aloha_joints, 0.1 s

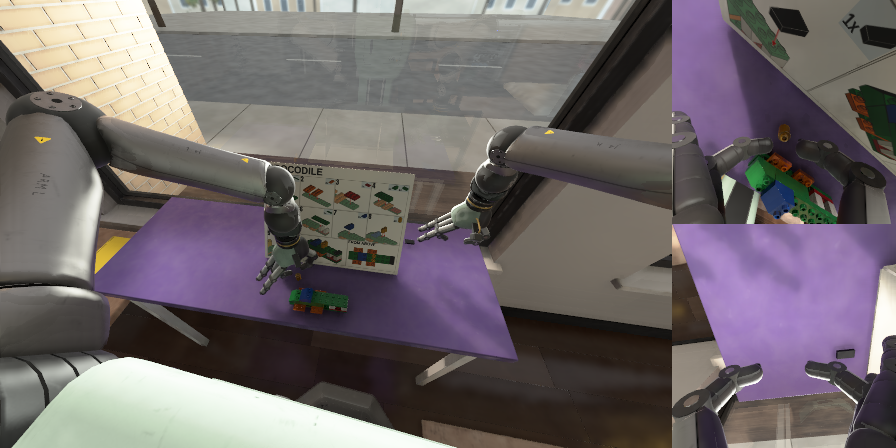R joints 105 31 -118 80 -72 17 49, 612 -239 85, -1 0 -100, 0 100 0, 43, tips 0 -31 129, 23 102 129, 0 29 130, -23 97 134. L joints 108 40 -124 120 -64 1 -64, 442 203 35, 0 0 -100, 64 -77 0, 22, tips 0 21 129, 23 -101 130, 0 -19 131, -23 -102 129. Torso joints 595. Base. Camera 133 17 610, 66 15 -74, 21 -98 0
[1.881, 0.702, -2.161, 2.099, -1.123, 0.014, -1.115, 0.18, 0.000, 0.021, 0.129, 0.023, -0.101, 0.130, 0.000, -0.019, 0.131, -0.023, -0.102, 0.129, 1.841, 0.533, -2.066, 1.394, -1.262, 0.291, 0.847, 0.34, 0.000, -0.031, 0.129, 0.023, 0.102, 0.129, 0.000, 0.029, 0.130, -0.023, 0.097, 0.134, 0.595, 0.000, 0.000, 0.000]

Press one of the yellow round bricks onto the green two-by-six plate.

[1.862, 0.693, -2.163, 2.101, -1.114, -0.007, -1.106, 0.17, 0.000, 0.021, 0.129, 0.023, -0.103, 0.129, 0.000, -0.019, 0.131, -0.023, -0.103, 0.130, 1.841, 0.533, -2.066, 1.394, -1.262, 0.291, 0.847, 0.34, 0.000, -0.031, 0.129, 0.023, 0.102, 0.129, 0.000, 0.029, 0.130, -0.023, 0.102, 0.129, 0.595, 0.000, 0.000, 0.000]
